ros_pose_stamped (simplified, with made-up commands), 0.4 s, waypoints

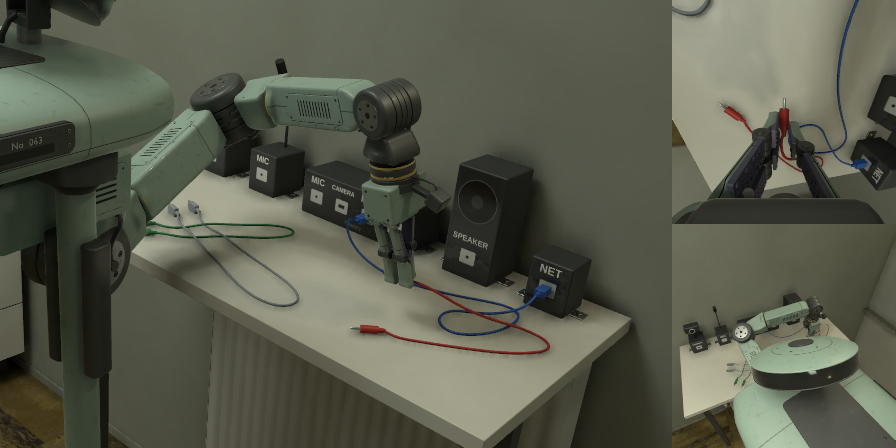R 498 -369 76, 15 -17 -97, 97 -15 18, 10. Base. Camera -524 -810 592, 81 44 -38, 52 -85 11
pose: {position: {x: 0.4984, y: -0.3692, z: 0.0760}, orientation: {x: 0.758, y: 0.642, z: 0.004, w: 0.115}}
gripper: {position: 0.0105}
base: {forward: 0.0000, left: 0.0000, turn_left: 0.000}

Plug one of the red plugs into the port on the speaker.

pose: {position: {x: 0.5441, y: -0.3749, z: 0.0783}, orientation: {x: 0.910, y: 0.376, z: 0.057, w: 0.167}}
gripper: {position: 0.0000}
